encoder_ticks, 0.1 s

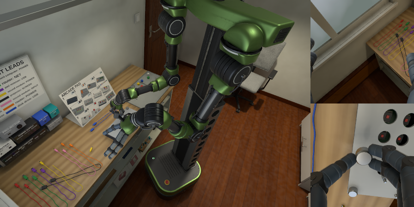R joints 7 -14 95 -29 -51 -134, 414 -305 105, 0 -1 -100, -75 66 -1, 16, tips 0 -17 145, 12 17 147, -12 16 146. L joints 0 8 133 34 -98 69, 597 166 522, 85 5 -53, -16 -93 -34, 126, tips 0 75 145, 12 -75 147, -12 -74 146. Torso joints 825. Base. Camera 658 595 1184, -38 -59 -72, -88 48 7
2126,1894,3134,1720,1470,525,16,0,-17,145,12,17,147,-12,16,146,2047,2143,3558,2438,935,2831,126,0,75,145,12,-75,147,-12,-74,146,825,0,0,2048

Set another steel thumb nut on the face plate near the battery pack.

2009,1901,3157,1811,1494,384,1,0,-6,141,12,9,144,-12,9,144,2047,2143,3558,2438,935,2830,126,0,75,145,12,-74,147,-12,-74,146,825,0,0,2048
